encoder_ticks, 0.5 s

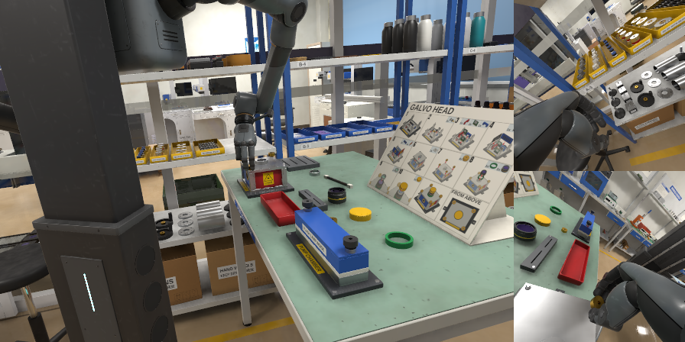R joints 80 42 -126 82 -56 66 23, 373 -176 109, 1 1 -100, -98 -20 -1, 21, tips 17 28 123, 25 65 124, 6 66 124, -13 40 66. L joints -39 49 -24 121 -19 -59 96, 301 375 88, 0 -1 -100, -71 -70 1, 12, tips 16 -32 123, 25 -61 124, 6 -61 125, -13 -40 67. Torso joints 861. Base. Camera -589 -522 377, 91 31 -28, 30 -95 -8
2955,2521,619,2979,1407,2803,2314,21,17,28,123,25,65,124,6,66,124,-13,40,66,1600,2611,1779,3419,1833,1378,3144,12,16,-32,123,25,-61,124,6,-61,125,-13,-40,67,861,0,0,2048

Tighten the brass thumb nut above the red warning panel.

2911,2607,638,3001,1521,2722,2449,1,20,59,111,24,51,119,6,52,119,-13,40,61,1599,2610,1779,3419,1831,1380,3145,12,16,-32,123,25,-61,124,6,-61,124,-13,-40,67,861,0,0,2048
